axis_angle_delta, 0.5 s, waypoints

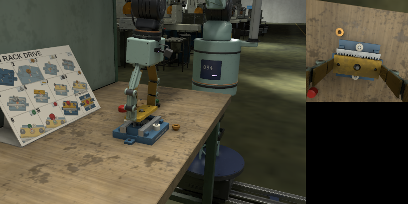R 1020 -24 87, -1 -7 -100, 100 0 -1, 139. Base. Camera 1848 387 401, -87 -39 -30, -41 91 1

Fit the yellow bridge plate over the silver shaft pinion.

position: 0.0 0.0 -1.2; rotation: 0.44 -0.90 0.00 0.5; gripper: 12.9
base: 0.0 0.0 0.0
